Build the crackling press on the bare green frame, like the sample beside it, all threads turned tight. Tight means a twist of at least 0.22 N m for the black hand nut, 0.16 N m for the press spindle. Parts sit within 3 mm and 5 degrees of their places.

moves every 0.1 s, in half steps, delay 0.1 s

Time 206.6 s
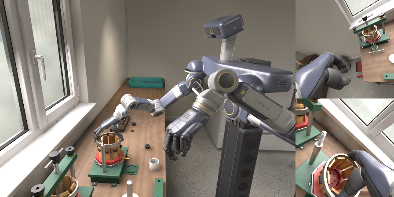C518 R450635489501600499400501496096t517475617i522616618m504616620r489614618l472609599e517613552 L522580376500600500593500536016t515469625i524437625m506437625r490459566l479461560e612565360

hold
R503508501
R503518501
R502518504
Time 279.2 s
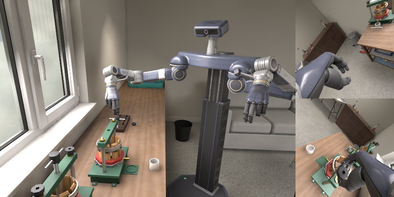C518 R454604518501600499524499403028t515523624i524568625m506566625r490542556l478542550e483574606 L606580439500600500557500582016t515469625i524437625m506437625r490459566l479461560e689566477

R491518505
R498516505
R499506503501500502500
R501500502
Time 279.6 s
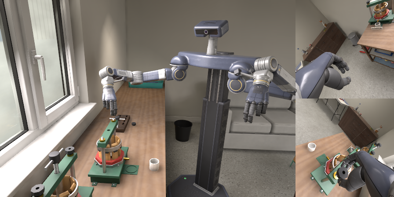C518 R452606519501600499526499403028t515523624i524568625m506566625r490542556l478542550e483575605 L606580439500600500557500582016t515469625i524437625m506437625r490459566l479461560e689566477

hold
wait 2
R503504501
R502510499
R502514499
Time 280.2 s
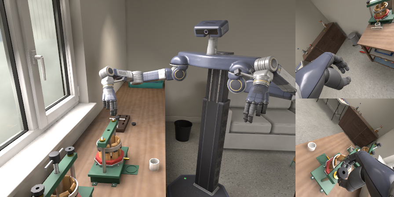C518 R452607518500600500526500403028t515523624i524568625m506566625r490542556l478542550e483576605 L606580439500600500557500582016t515469625i524437625m506437625r490459566l479461560e689566477

R502512499
R502508499
R501504502i498488496r499501499
R501504502
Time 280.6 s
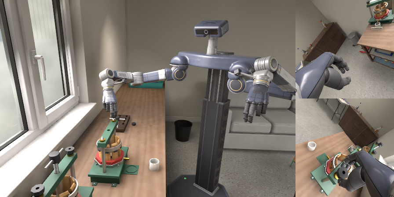C518 R452610518500600500526500403028t515523624i524568625m506566625r490542556l478542550e483577604 L606580439500600500557500582016t515469625i524437625m506437625r490459566l479461560e689566477

R501506502e500496500
R502508504
R502506504
R501504502
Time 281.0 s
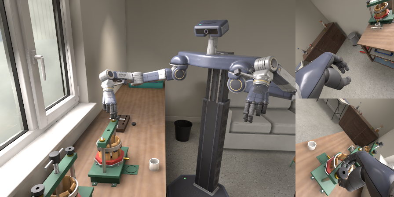C518 R452611518500600500526500403028t515523624i524568625m506566625r489543555l478542550e483577605 L606580439500600500557500582016t515469625i524437625m506437625r490459566l479461560e689565477

hold
hold
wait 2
R501502502t502525492i497486496m500489495
R501506502t502523494i498488497m500490496
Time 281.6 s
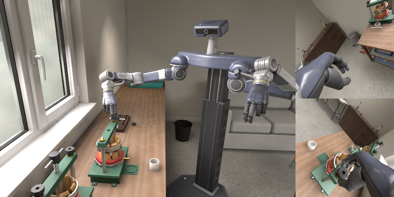C518 R452612518500600500526500403028t515523624i524568625m506566625r489543555l478542550e483577605 L606580439500600500557500582016t515469625i524437625m506437625r490459566l479461560e689565477

Rt501508499i499496499m500496499
Rt500499500i501501500m500501500
Rt500498500i500502500m500502500
Rt500497500i500503500m500504500
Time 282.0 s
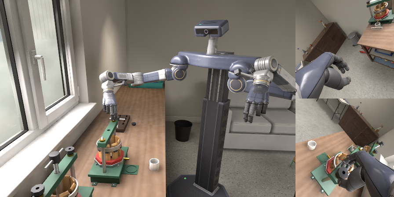C518 R452613518500600500526500403032t515521624i524569625m506567625r489543555l478542550e484578605 L606580439500600500557500582016t515469625i524437625m506437625r490459566l479461560e689565477

Rt500496500i500504500m500504500
Rt500491500i500510500m500512500r500499504l501498504
Rt500493500l500499503
Rt500496500r500498507l501498506
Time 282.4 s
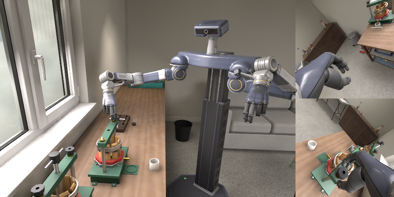C518 R452613518500600500526500403049t515514625i524578625m506578625r490542559l478540553e484578605 L606580439500600500557500582016t515469625i524437625m506437625r490459566l479461560e689565477

Rr500499503l500499503
R506498499
R523498483r500500502l500500502
R538498469l501500502
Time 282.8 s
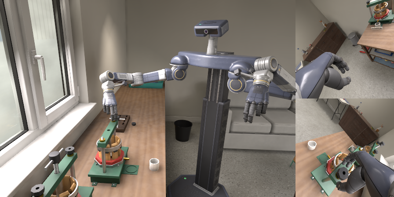C518 R453613517500600500526500403052t515513625i524580625m506580625r490541562l478539556e484578605 L606580439500600500557500582016t515469625i524437625m506437625r490459566l479461560e689565477

R536498465
R525498466t501507500r500500502l501500502
R508498464t499512500
R491498466t496514499
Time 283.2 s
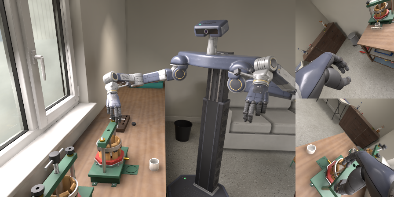C518 R459613509501600500526500403058t521507625i524580625m506580625r490541565l479539559e484579600 L606580440500600500557500582016t515469625i524437625m506437625r490459566l479461560e689565477

R475500475t493512499r500500501
R462500488t490508499e499484473
R461502507t490501500
R466500522t492497500
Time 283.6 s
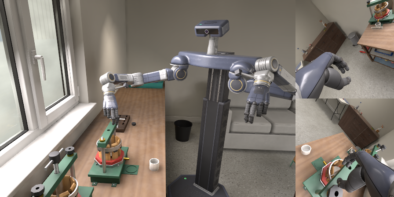C518 R455613505500600500526500403042t516523623i524580625m506580625r490541566l479539559e483576594 L606581439500600500557500582016t515469625i524437625m506437625r490459566l479461560e689565477

R479500534t495493500
R494500539t499490501
R511500537t502489501
R523500531t505490501
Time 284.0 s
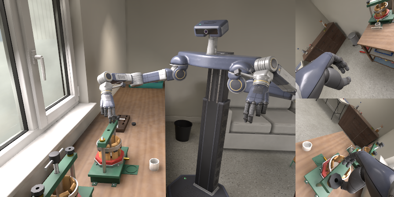C518 R451613511500600500526500403046t506519623i524580625m506580625r490541566l479539560e483576597 L605580439500600500557500582016t515469625i524437625m506437625r490459566l479461560e689566477

R536500517t508493501
R541500501t511497501e501506515
R535498484t514503502e499496498
R525498471t512508501
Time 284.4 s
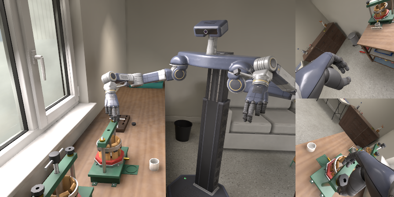C518 R458613513500600500526500403063t514502624i524580625m506580625r490541566l479539560e483578603 L605580440500600500558500582016t515469625i524437625m506437625r490459566l479461560e689566477

R509498466t507512501
R491500466t501514500
R476500476t498512500
R465500489t492509500
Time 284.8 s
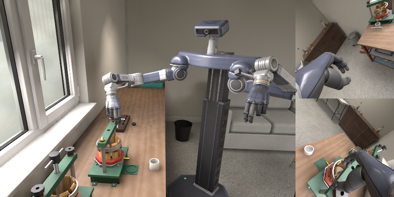C518 R458613506501600500526500403051t526514624i524580625m506580625r490541566l479539560e483578598 L606580439500600500557500582016t515469625i524437625m506437625r490459566l479461560e689566477

R461500507t490503500
R465502523t491497500
R477502534t490492500
R490502541t493487501
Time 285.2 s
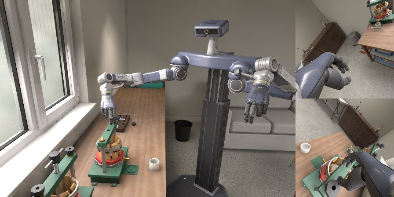C518 R452613506500600500526500403038t517527623i524580625m506580625r490541566l479539560e483576594 L606581439500600500557500582016t515469625i524437625m506437625r490459566l479461560e689566477

R508502541t497483501
R523502535t503483502
R535500520t507487501e502508530
R540498504t511494501e501502520
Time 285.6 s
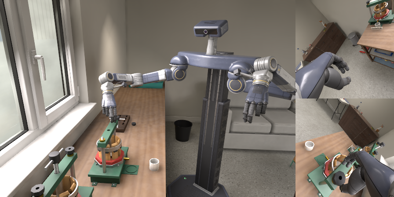C518 R453613513500600500526500404056t505509623i524580625m506580625r490541566l479539560e483578601 L605580439500600500558500582016t515469625i524437625m506437625r490459566l479461560e689566477

R535498484t512501501
R524500472t511506501
R509500466t506510501
R492500468t501513500
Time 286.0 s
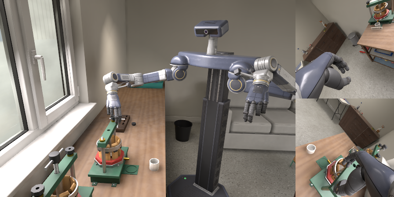C518 R459614510500600500526500403064t520501624i524580625m506580625r490541566l479539560e483578602 L606580440500600500557500582016t515469625i524437625m506437625r490459566l479461560e689566477

R476498476t497514500
R464500487t492512500
R460502505t489505500
R464504521t488499500
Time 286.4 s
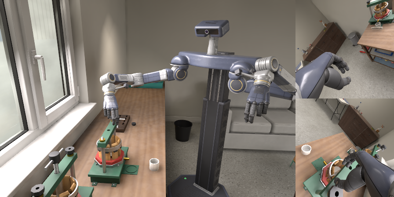C518 R455613505500600500526500403044t524521624i524580625m506580625r490541566l479539560e483577595 L606581439500600500557500582016t515469625i524437625m506437625r490459566l479461560e689566477

R476502535t490493500
R489502544t493489501
R508502541t498485501
R524500533t503485502e502508538
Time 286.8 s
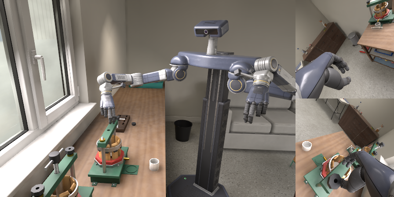C518 R451614510500600500526500403043t507522623i524580625m506580625r490541566l479539560e483577597 L605581439500600500557500582016t515469625i524437625m506437625r490459566l479461560e689566477

R536500517t507489501e502506529
R539500502t511495501
R535500484t512502501
R524498472t511507501
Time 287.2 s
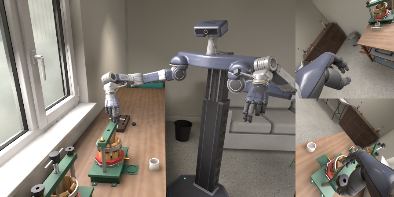C518 R458614513500600500526500403064t513501624i524580625m506580625r490541566l479539560e484579603 L605580440500600500557500582016t515469625i524437625m506437625r490459566l479461560e689566477

R509498466t507511501
R492498468t501514500
R476498476t497514500
R464500487t492511500
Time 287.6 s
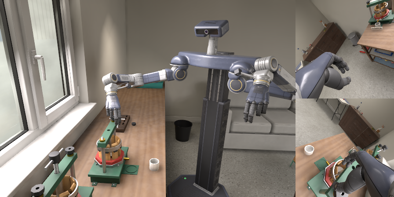C518 R459614506501600500526500403054t526511624i524580625m506580625r490541566l479539560e483578598 L606580439500600500557500582016t515469625i524437625m506437625r490459566l479461560e689566477

R460502505t490504500
R465504523t491499500
R476502535t490494500
R490502541t493489501e500502530
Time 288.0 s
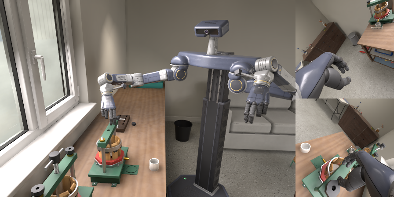C518 R452614506500600500526500403038t516527623i524580625m506580625r490541566l479539560e483577594 L606581439500600500557500582016t515469625i524437625m506437625r490459566l479461560e689566477

R508502541t497485502e500504538
R523502535t503483502
R535502520t507486501
R541498501t511493501
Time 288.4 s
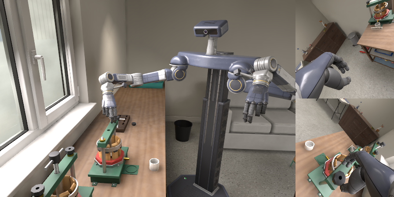C518 R454614514500600500526500403058t505507624i524580625m506580625r490541566l479539560e483579603 L605580440500600500558500582016t515469625i524437625m506437625r490459566l479461560e689566477

R535498484t512500501
R524498474t511507501
R509500466t508512501
R493498465t503515500
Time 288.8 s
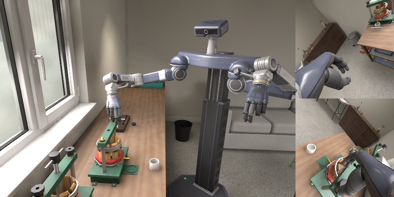C518 R459614511500600500526500403066t519499624i524580625m506580625r490541566l479539560e484579602 L605580440500600500557500582016t515469625i524437625m506437625r490459566l479461560e689566477

R479498473t498518500
R470498477t492522500
R467496488t487525500
R463498499t480528500
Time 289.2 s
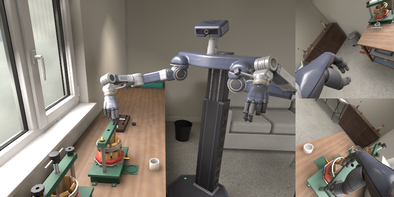C518 R456614508501600501525500403067t538498622i524580625m506580625r490541566l479539560e484578596 L606580440500600499558501582016t515469625i524437625m506437625r490459566l479461560e689566477

R469498510t475529500e498488505
R475498518t470528499
R477498512t468526498
Rt467522498
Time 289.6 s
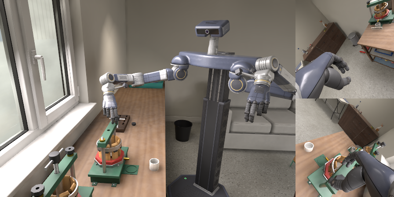C518 R454614512501600500525500403052t539513622i524580625m506580625r490541566l479539560e483578599 L607580440500600500557501582016t515469625i524437625m506437625r490459566l479461560e689565477

Rt466520497
Rt465518497
R477498494t465517497
R483498507t465517496
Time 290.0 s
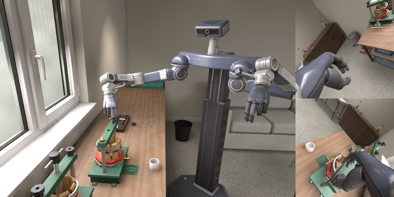C518 R455614512501600501525500403049t535516623i524580625m506580625r490541566l479539560e483578599 L607580440499600500557501582016t515469625i524437625m506437625r490459566l479461560e689566477

R489498522t465516496
R483498527t468513495
R478498523t472509496
R479498511t474505496
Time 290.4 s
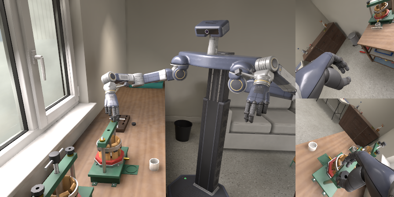C518 R454614518500600500525500403043t510522623i524580625m506580625r490541566l479539560e484579605 L606580439500600500557500582016t515469625i524437625m506437625r490459566l479461560e689565477

Rt485504497
Rt501495501
Rt511489504
Rt514489504
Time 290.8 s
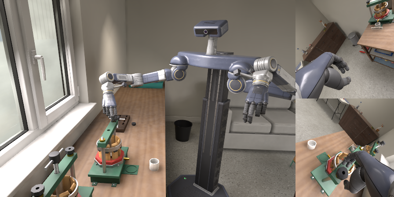C518 R453614517500600500526500403044t502521622i524580625m506580625r490541566l479539560e484579605 L605580439500600500557500582016t515469625i524437625m506437625r490459566l479461560e689566477

Rt513492502
R500500504t508496501
R500500504
hold
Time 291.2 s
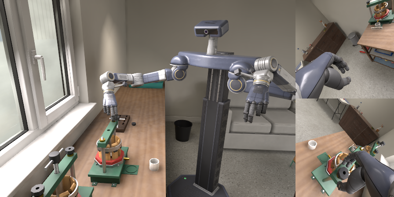C518 R453614518500600500526500403052t514514624i524580625m506580625r490541566l479539560e484579605 L605580439500600500557500582016t515469625i524437625m506437625r490459566l479461560e689566477

hold
hold
R501498502
R500498500t500505500i500496500m501496500
Ri500495500m501495500
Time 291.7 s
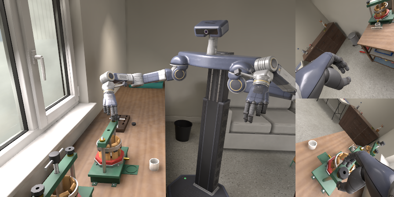C518 R453614518500600500526500403051t515514624i524580625m506580625r490541566l479539560e484579605 L606580439500600500557500582016t515469625i524437625m506437625r490459566l479461560e689566477

Rt500505500i500495500
Rt500504500i500495500m500495500
Rt500504500i500495500m500495500
Rt500504500i500495500m500495500
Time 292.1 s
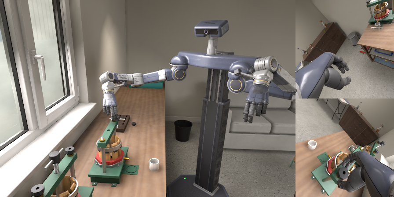C518 R453614518500600500526500403039t515520624i524573625m507574625r490541566l479539560e484579605 L606580439500600500557500582016t515469625i524437625m506437625r490459566l479461560e689566477

Rt500504500i500495500m500495500
Rt500504500i500495500m500495500
Rt500501500i499500500m499500500
Rt501513497i499495499m499495498r500500499l500500499
Rt502525493i498489497m499490496r500500497l500500497
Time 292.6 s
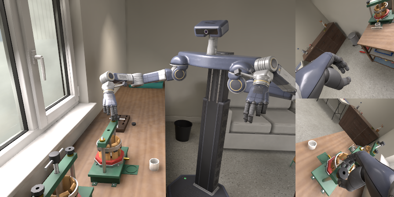C518 R453614518500600500526500403032t515522625i524569625m506569625r490541566l479539559e484579605 L606580439500600500557500582016t515469625i524437625m506437625r490459566l479461560e689566477

Rt503533488i498484495m500485494l501500497
R501498502500506500500t503531489r500500497
R501498502500540500500t503532489i498483495m500485495r500500497l501501498
R501498502500576500500t503528490i498485495m499486495l501501498e506498554
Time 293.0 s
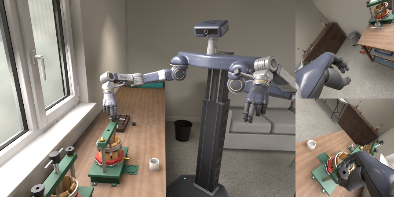C518 R453614518500600500520500402029t514525624i524568625m506568625r490541562l479539556e484579606 L605580439500600500557500582016t515469625i524437625m506437625r490459566l479461560e689566477

R501498502500588500500t504522494i498488497m499490497r500500497l500500498
R503498501500588500500l500500498e505500527
R503500501500590500500r500501497l500500498e507534496
R502498499500596500500t505524493i498487497m500489496l500501498e506546468
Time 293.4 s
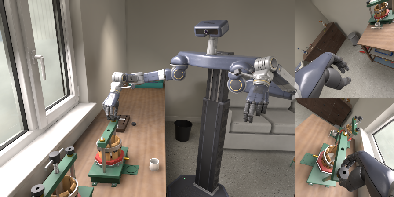C518 R453614518500600500456500410029t513525624i524568625m505568625r490540559l479540554e485579615 L606580439500600500557500582016t515469625i524437625m506437625r490459566l479461560e689566477

R500498500500584500500t506529491i498485496m500487495r500501498l500501498
R501498502498546501500t508532488i498484495m500485494r500501498
Rm500487495l500501499
Rt511532489r500501499
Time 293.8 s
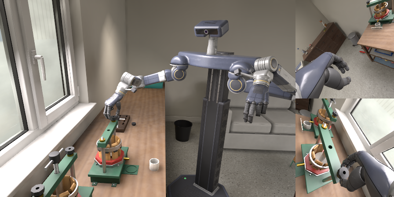C518 R453614518499600499420499440027t510525624i524567625m506567625r490542557l478541551e486585610 L606580439500600500557500582016t515469625i524437625m506437625r490459566l479461560e689566477

R501498502502502499500m500486495r500501499
hold
Rt512532488
hold
